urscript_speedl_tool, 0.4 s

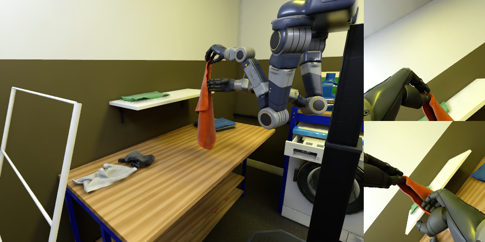R 150 93 1066, -99 0 -15, -15 0 99, 35, tips 15 22 124, 21 72 125, 4 72 125, -12 73 121, -28 75 110. L 161 -26 1108, -48 53 70, 30 85 -44, 0, tips 14 -36 125, 21 -52 126, 4 -50 126, -13 -47 122, -28 -49 109. Base. Camera 1354, -1 28 96, 100 3 0

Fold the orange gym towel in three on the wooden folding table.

speedl(in_tool([-0.002, 0.001, -0.001, 0.00, 0.00, 0.00]), a=5) # right
rq_move(159) # right
set_thumb([0.000, 0.000, 0.000]) # right
set_index([0.000, 0.000, 0.000]) # right
set_middle([0.000, 0.000, 0.000]) # right
set_ring([0.000, 0.000, 0.000]) # right
set_little([0.000, 0.000, 0.000]) # right
speedl(in_tool([0.000, 0.000, 0.000, 0.00, 0.00, 0.00]), a=5) # left
rq_move(255) # left
set_thumb([0.000, 0.000, 0.000]) # left
set_index([0.000, 0.000, 0.000]) # left
set_middle([0.000, 0.000, 0.000]) # left
set_ring([0.000, 0.000, 0.000]) # left
set_little([0.000, 0.000, 0.000]) # left
set_base([0.000, 0.000, 0.000])
